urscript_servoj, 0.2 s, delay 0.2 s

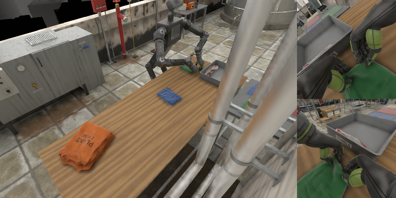R joints 45 42 -71 101 67 -47 41, 413 -47 35, -39 43 -81, 89 41 -22, 2, tips 17 42 123, 22 59 125, 4 58 125, -12 53 122, -27 55 109. L joints 60 30 -90 106 37 -68 75, 423 32 21, -21 -7 -97, -96 19 20, 18, tips 16 -34 122, 21 -65 124, 4 -68 125, -13 -68 122, -27 -70 109. Torso joints 463. Base. Camera 1134 -1568 1113, -51 53 -68, 74 67 -4
servoj([0.7896, 0.7251, -1.2373, 1.7684, 1.1773, -0.8157, 0.7157]) # right
rq_move(250) # right
set_thumb([0.017, 0.042, 0.123]) # right
set_index([0.022, 0.059, 0.125]) # right
set_middle([0.004, 0.058, 0.125]) # right
set_ring([-0.012, 0.053, 0.122]) # right
set_little([-0.027, 0.055, 0.109]) # right
servoj([1.0421, 0.5229, -1.5733, 1.8459, 0.6510, -1.1952, 1.3107]) # left
rq_move(207) # left
set_thumb([0.016, -0.034, 0.122]) # left
set_index([0.021, -0.065, 0.124]) # left
set_middle([0.004, -0.068, 0.125]) # left
set_ring([-0.013, -0.068, 0.122]) # left
set_little([-0.027, -0.070, 0.109]) # left
set_torso([0.463])
set_base([0.000, 0.000, 0.0000])

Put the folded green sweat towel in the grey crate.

servoj([0.7892, 0.7238, -1.2376, 1.7687, 1.1757, -0.8153, 0.7171]) # right
rq_move(255) # right
set_thumb([0.017, 0.050, 0.119]) # right
set_index([0.020, 0.051, 0.122]) # right
set_middle([0.004, 0.055, 0.123]) # right
set_ring([-0.012, 0.054, 0.122]) # right
set_little([-0.027, 0.056, 0.109]) # right
servoj([1.0643, 0.5184, -1.5838, 1.8290, 0.7183, -1.1963, 1.2945]) # left
rq_move(255) # left
set_thumb([0.018, -0.053, 0.115]) # left
set_index([0.020, -0.052, 0.121]) # left
set_middle([0.004, -0.060, 0.122]) # left
set_ring([-0.013, -0.061, 0.122]) # left
set_little([-0.027, -0.063, 0.109]) # left
set_base([0.000, 0.000, 0.0001])
